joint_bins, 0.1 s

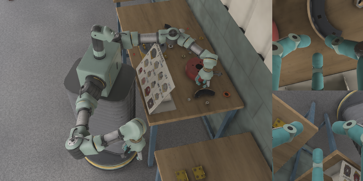R joints 133 75 -109 106 -127 139 28, 380 -451 271, 0 0 -100, -64 77 0, 50, tips 0 -33 147, 29 16 147, -28 17 147. L joints 100 21 -116 51 -96 94 -55, 651 227 105, 0 0 -100, 61 -79 0, 26, tips 0 21 146, 18 -10 147, -18 -11 147. Torso joints 332. Base. Camera 547 -989 1518, -18 58 -80, 96 29 0

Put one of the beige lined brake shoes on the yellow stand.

128 128 128 128 128 128 128 90 128 128 128 128 128 128 128 128 128 123 128 129 126 128 124 129 47 128 128 128 128 128 128 128 128 128 128 128 128 128
